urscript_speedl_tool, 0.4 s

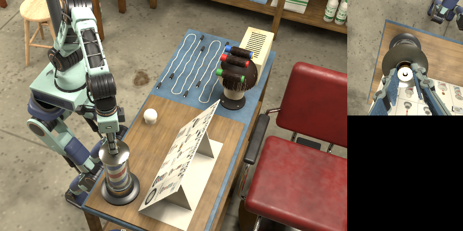R -190 1138 805, 0 100 0, -16 0 99, 27. Base. Camera 1446, 1 77 63, 100 -1 0

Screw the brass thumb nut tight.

speedl(in_tool([0.000, 0.000, 0.000, 0.01, 0.00, 1.21]), a=5)
rq_move(213)
set_base([0.000, 0.000, 0.000])
